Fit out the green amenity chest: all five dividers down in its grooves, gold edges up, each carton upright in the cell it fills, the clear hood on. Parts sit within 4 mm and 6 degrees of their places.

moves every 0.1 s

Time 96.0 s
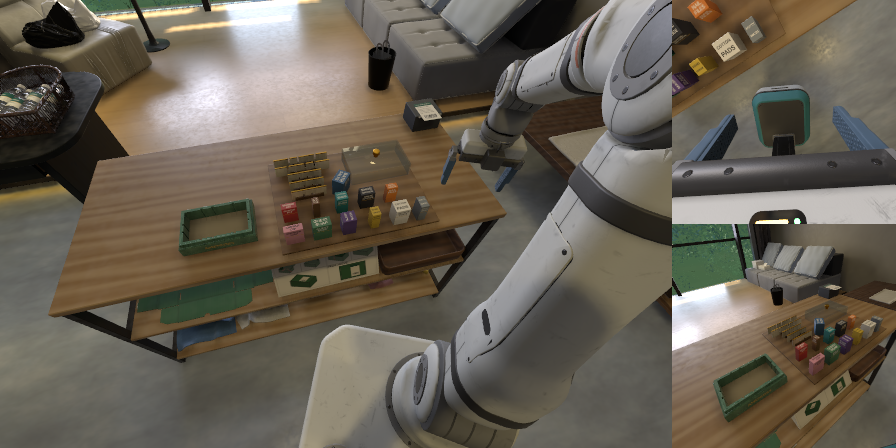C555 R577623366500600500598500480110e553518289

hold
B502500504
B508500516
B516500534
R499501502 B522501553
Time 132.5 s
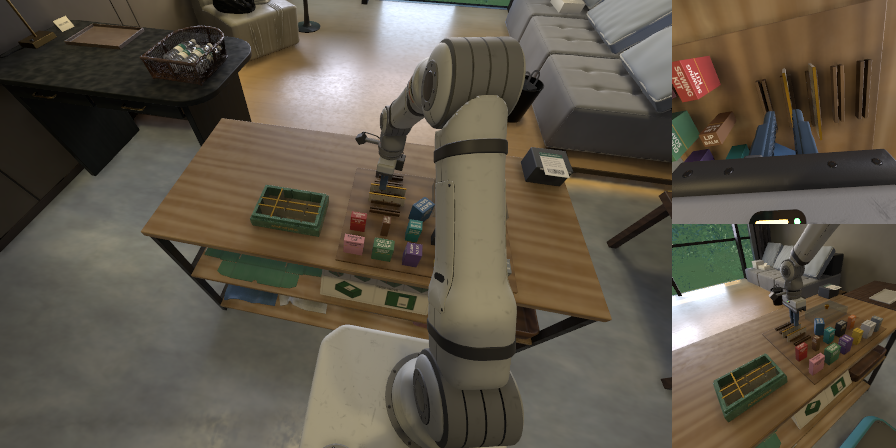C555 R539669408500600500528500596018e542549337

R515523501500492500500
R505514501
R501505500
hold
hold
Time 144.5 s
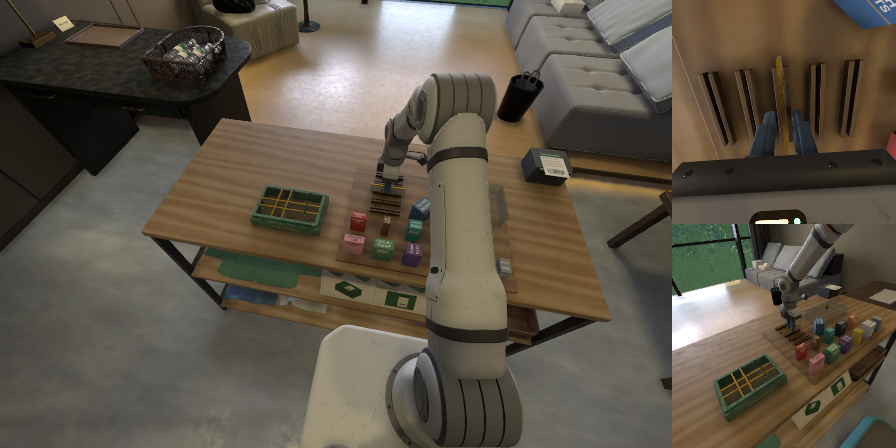C555 R543685418500600500479500402018e544564348

hold
R500500500
R500499499500500499482
hold
R500499500
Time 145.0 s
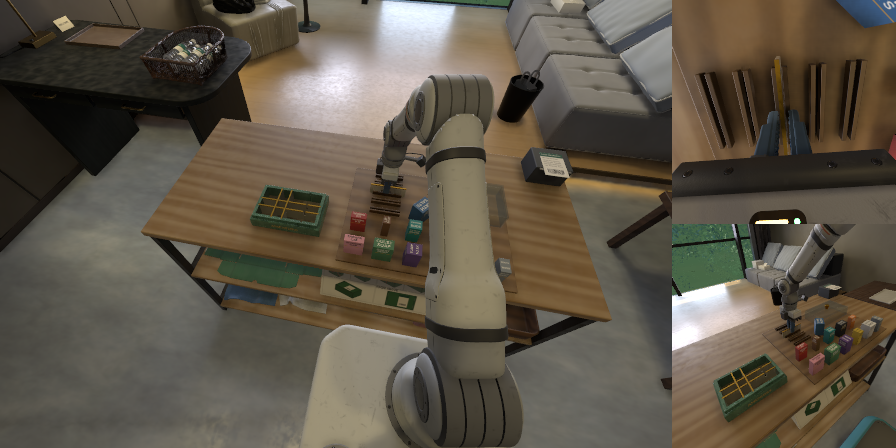C555 R543686418501600500479500402006e544565349

hold
hold
R500500500
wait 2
R500490500
R498480499
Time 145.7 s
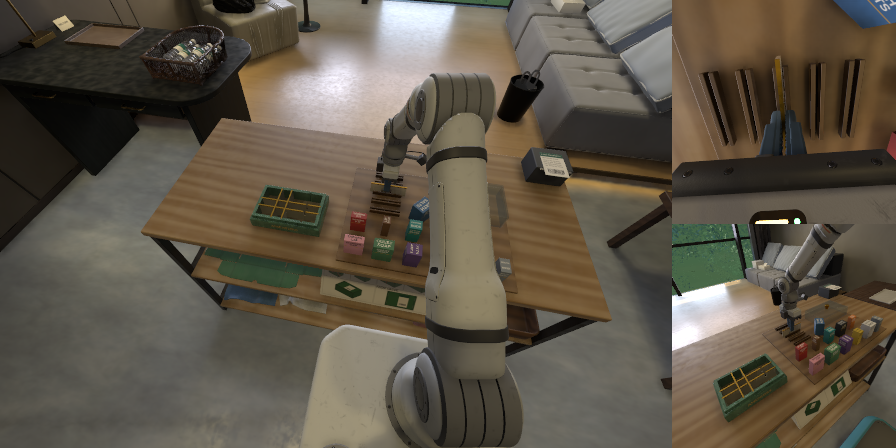C555 R543684418501600500479500402003e544564348

R491469496500494501500
R481463493500487500500
R469467489500480500500
R459477485499473500500
R454486484499470500500
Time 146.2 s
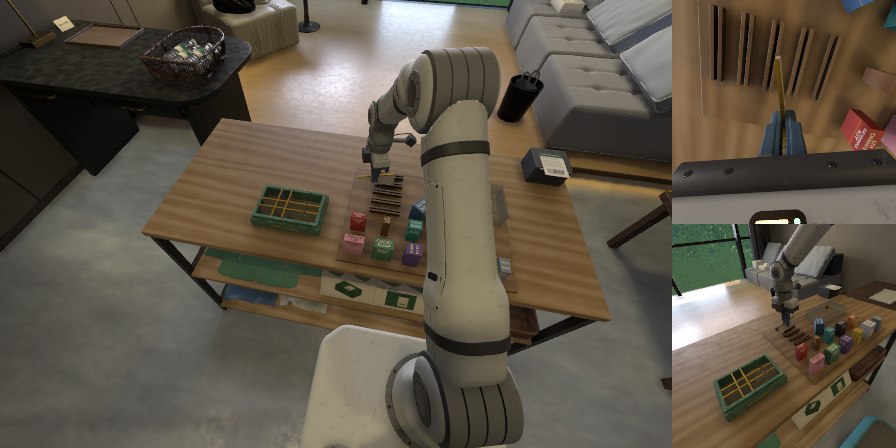C555 R528668413501600500514500401003e537552340

R453492484500469500500
R454495484500469501500
R454497484499469501500
R454499484500469501500
R454500483500469500500
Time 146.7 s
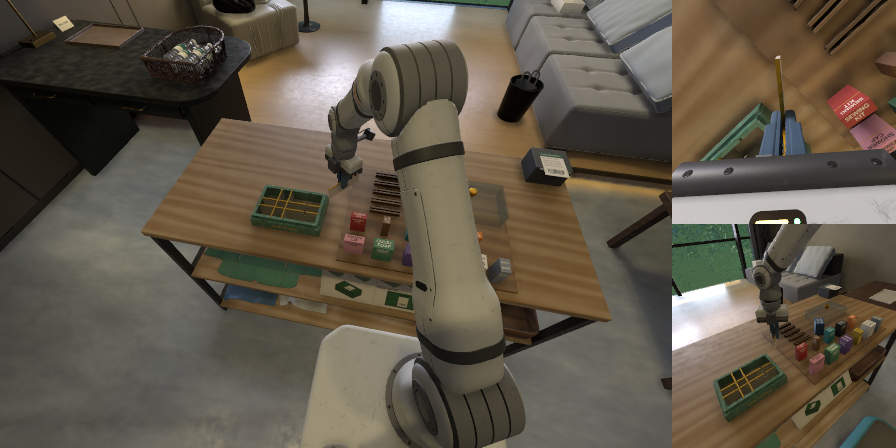C555 R505666405500600500563500422003e524548335

R454500483500469500500
R454502484499470500500
R455506484499470501500
R457511485500471501500
R469515489500479500500
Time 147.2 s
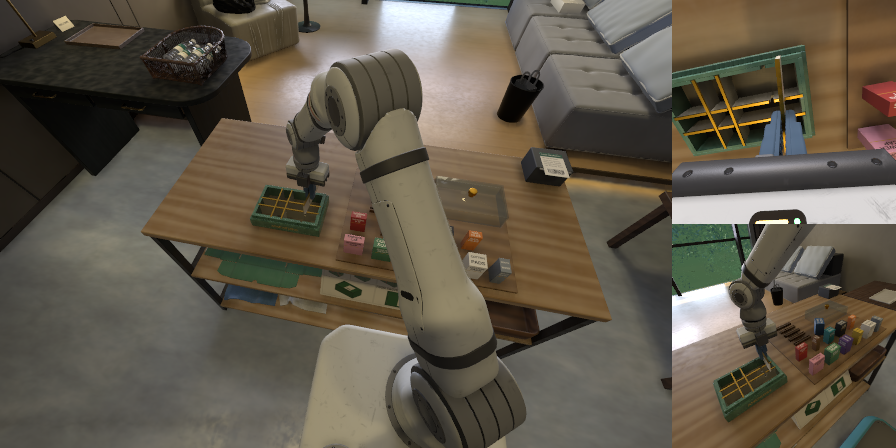C555 R480669396500600500595500469003e511550332

R482517494500488500500
R493512498
R498503499500499501500
hold
hold
hold
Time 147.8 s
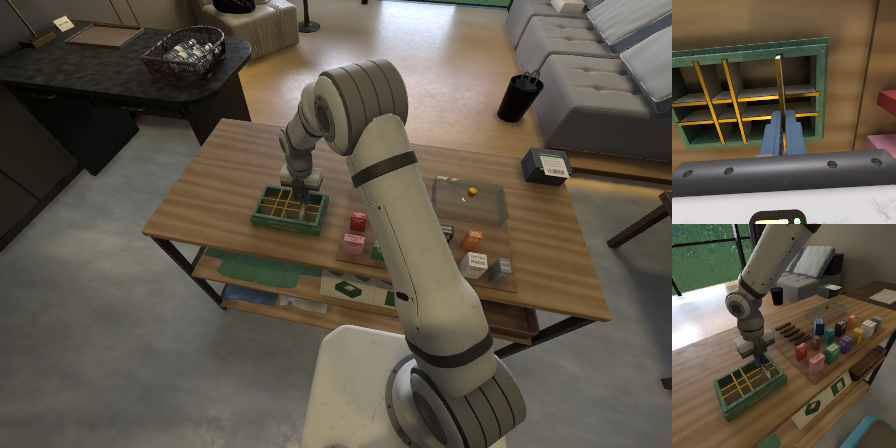C555 R475673394500600499598500479003e508553333

R500502500502500499500
R500503500504500499500
R500504500
R500504500
R500503500
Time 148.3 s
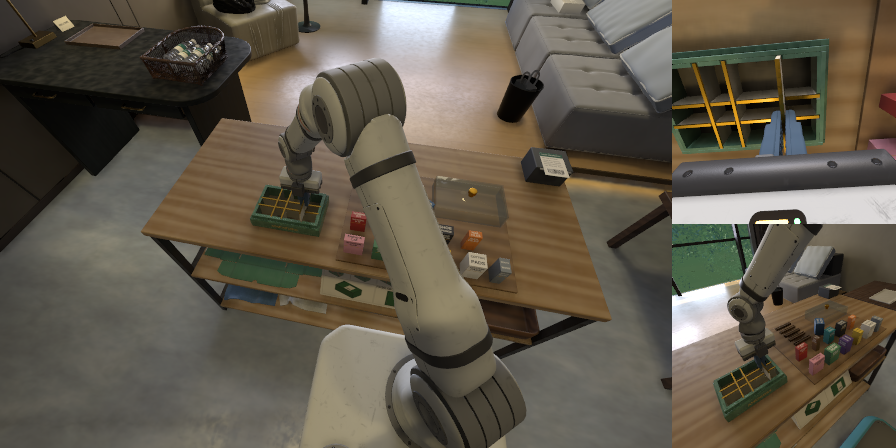C555 R475675394501600503598500479003e507553332

R500502499
R500502498499500500500
R500504499498500500500
R500506500497500500500
R500506500498500501500
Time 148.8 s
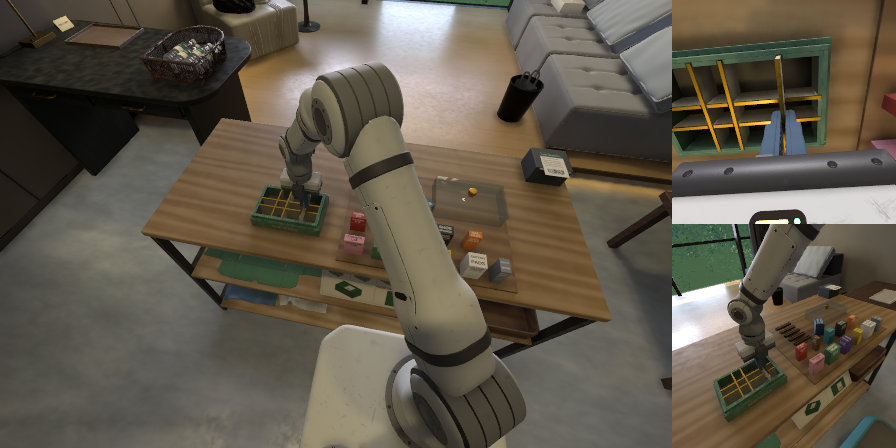C555 R475677394501600500598499479003e507555334

R500505500
R500504500
R500505500
R500505500
R500505500
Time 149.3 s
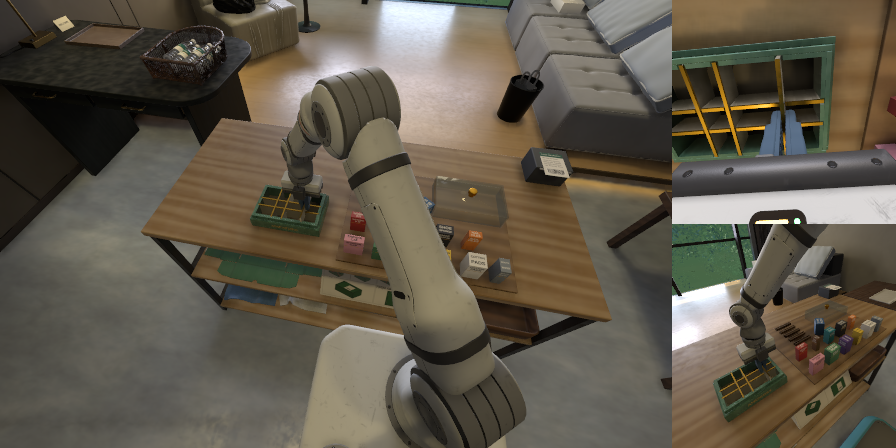C555 R475680394500600500598500479003e506557335

R500504500
R500504500
R500505500
R500505500
R500505500
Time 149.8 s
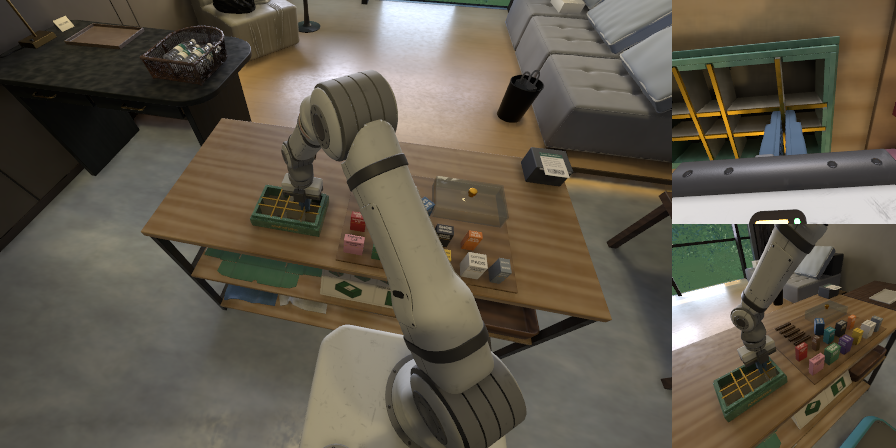C555 R475683394500600500598500479003e506558336

R500505500
R500505500
R500504500
R500504500
hold
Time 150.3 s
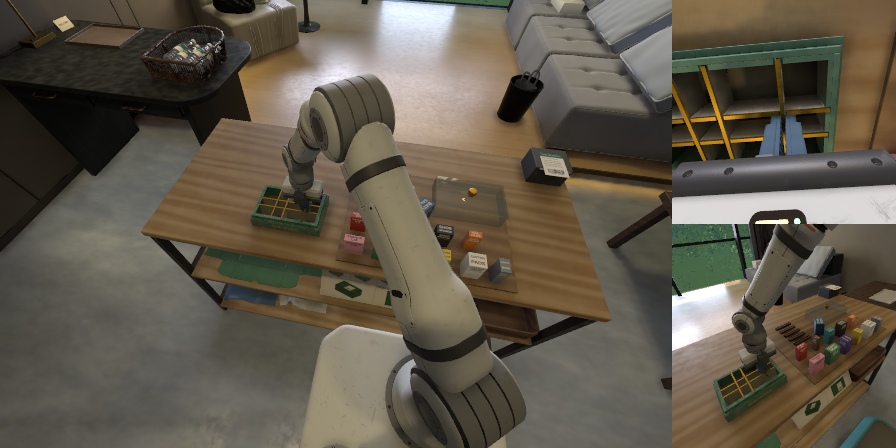C555 R475686394500600500598500479003e505560337

hold
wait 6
R500500500500500500515
hold
hold
hold
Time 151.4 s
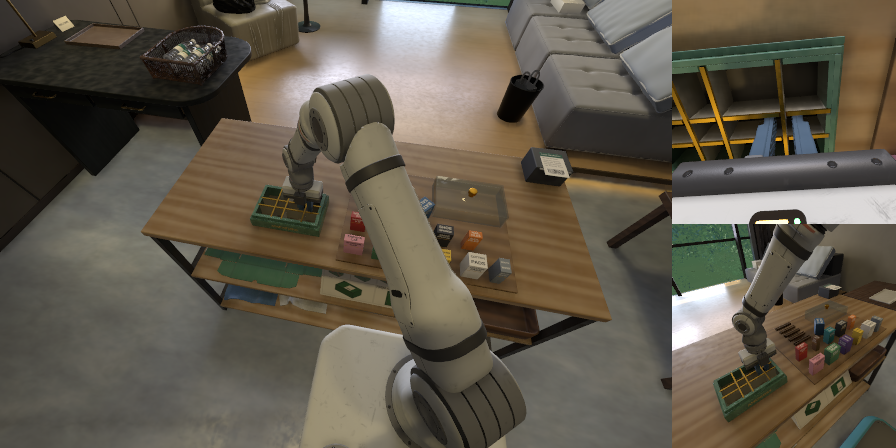C555 R475686394500600500598500479017e505560337

R500495499
R500486499
R500473500
R501460500
R509457498499497500518
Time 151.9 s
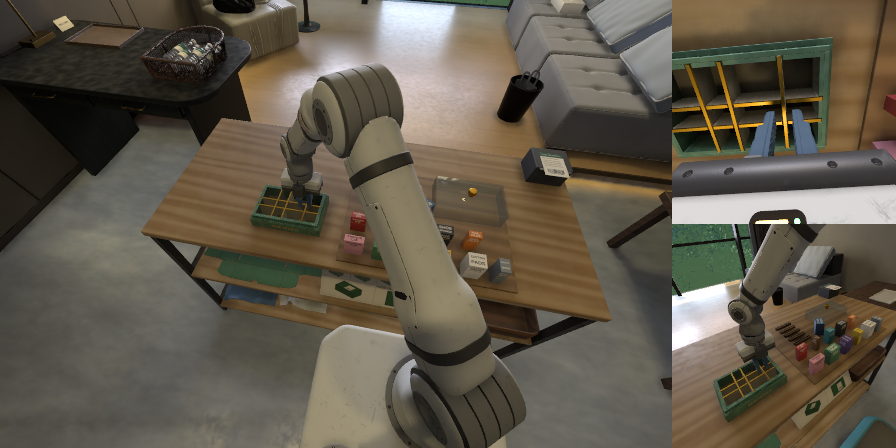C555 R475675394500600500598500479018e507554333

R528470493499490500500
R544485490500484500500
R550495489500482500500
R551498488500482499500
R551500488500482499500
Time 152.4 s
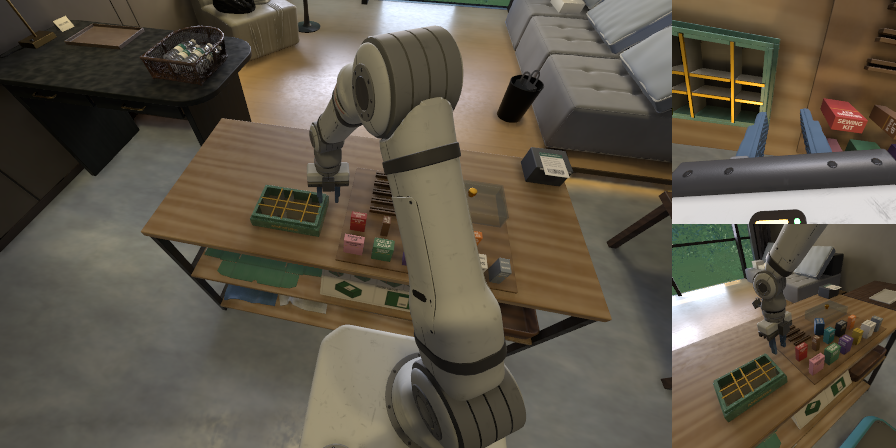C555 R494666390500600499600500503036e520542327

R551500488500482500500
R550500488500482500500
R550500488500481499500
R551500488500481499500
R551500488500482500500
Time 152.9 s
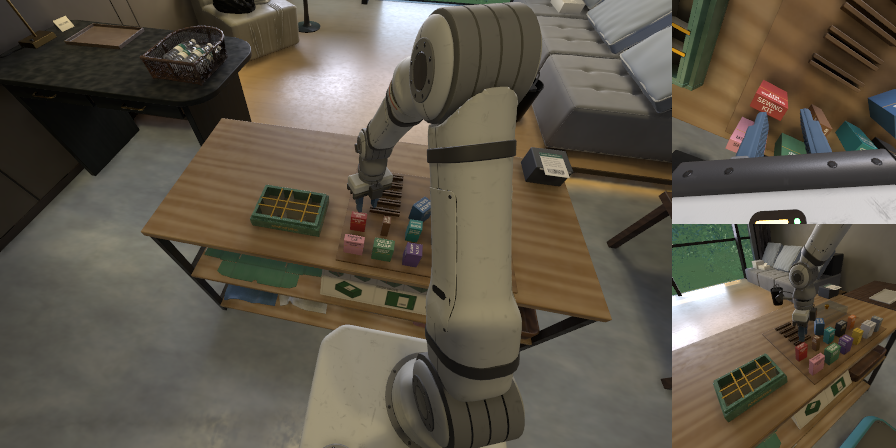C555 R525666383500600500592500540036e534536324

R550499487500482500500
R550499488500481499500
R551500488500481499500
R551500488500482500500
R550500488500482500500
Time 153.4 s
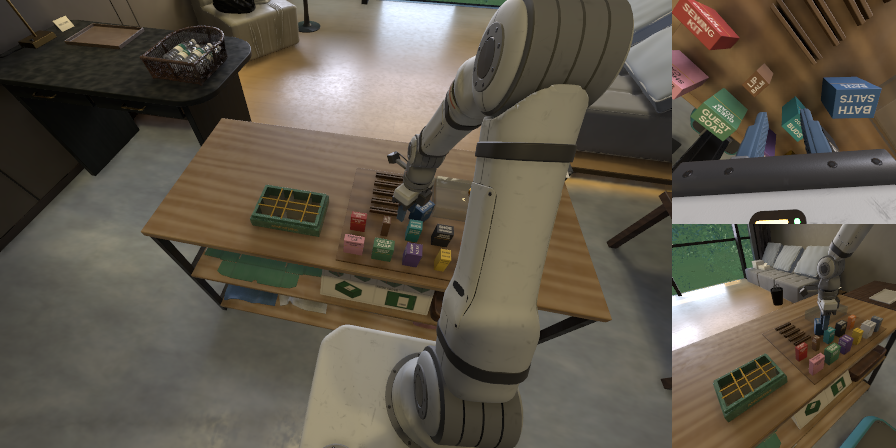C555 R553666377500600500572500569036e549533321

R550500488500481499500
R551500488500481499500
R551499488500482500500
R550499488500482500500
R550501488500482499500
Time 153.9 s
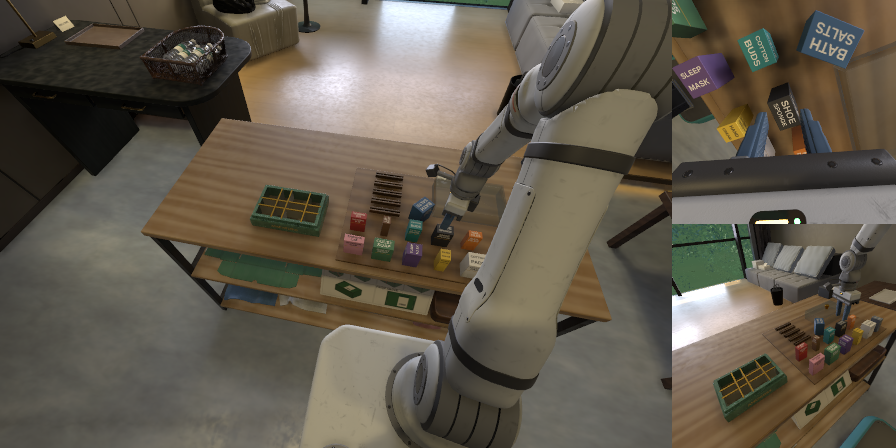C555 R578666371499600500548500588036e563533317

R550504488500482499500
R544508490500483500500
R531513492500488500500
R517514496500494499500
R507508499500498499500
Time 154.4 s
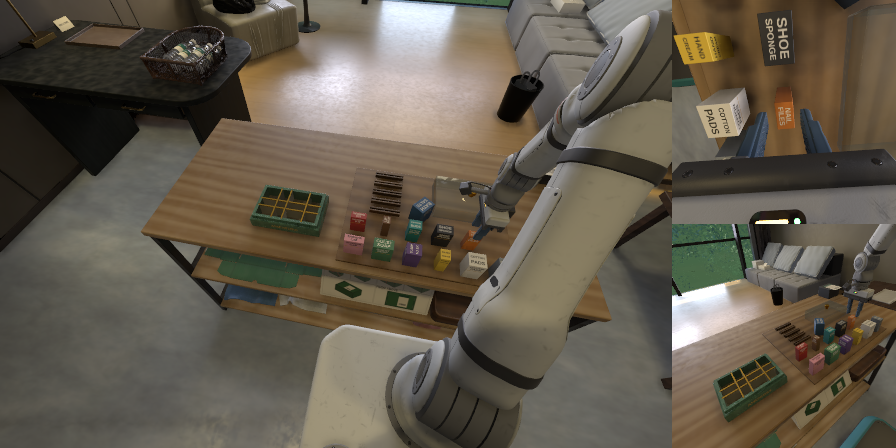C555 R600671366500600500521500598036e575537317

hold
hold
hold
R499501500
R500503499
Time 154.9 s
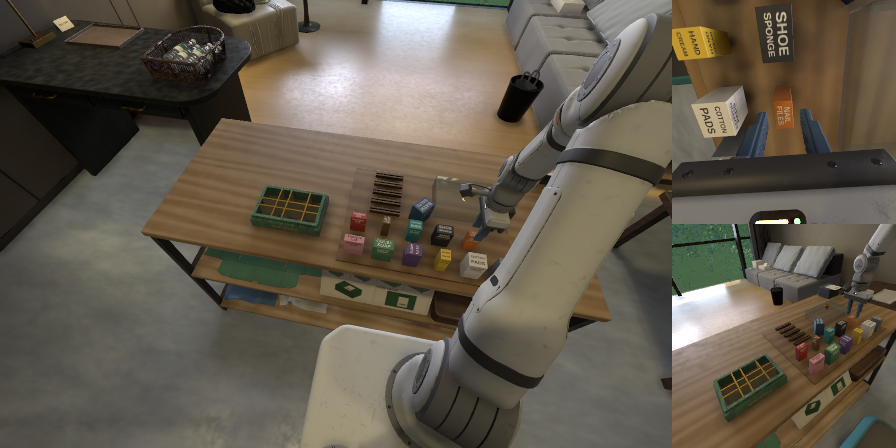C555 R601672366500600500521500598036e575537318

R500505499
R500505500
R500505500
R500505500
R500506500
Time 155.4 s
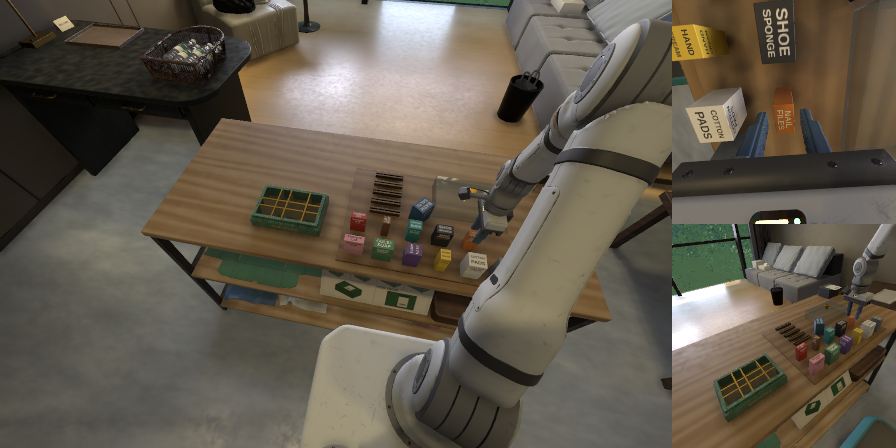C555 R601675365500600500521500598036e576539319

R500506500
R500505500
hold
hold
R500500500500500500482
hold
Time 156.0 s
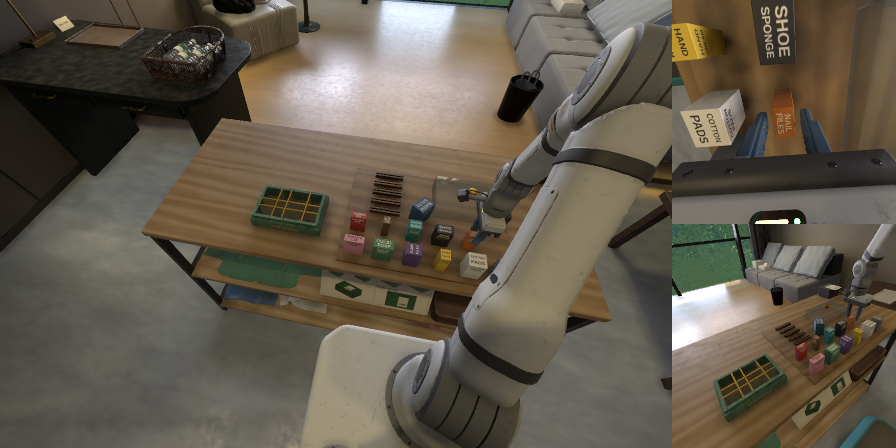C555 R601677366500600500521500598036e577540321

hold
hold
hold
hold
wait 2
R499488500
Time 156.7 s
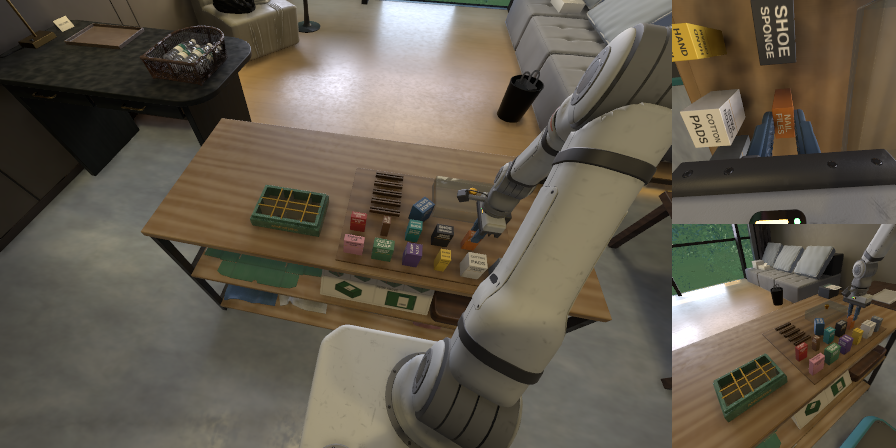C555 R601677366500600500521500598022e577540321

R497475500
R492463501
R485456503
R476455506
R468459508
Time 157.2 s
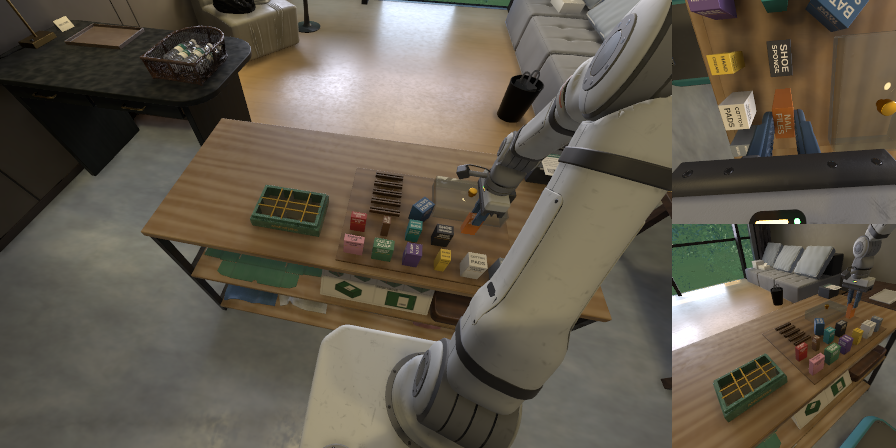C555 R593655368501600500521500598022e567529310

R461467510
R456474511
R452480511
R450484512
R449488512
